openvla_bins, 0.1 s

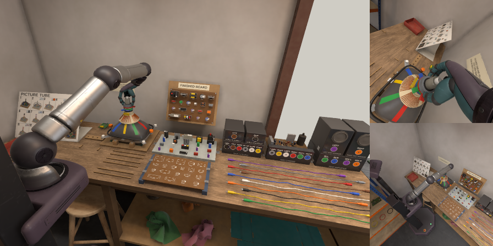R -349 -122 1189, -3 89 46, -99 -10 12, 42, tips 15 17 124, 24 74 125, 6 75 125, -10 40 62, -21 39 57. Base. Camera 708, 3 -89 -46

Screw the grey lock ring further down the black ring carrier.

128 128 128 127 157 143 73 128 128 128 128 128 128 128 128 128 128 128 127 128 128 128 128 128 128
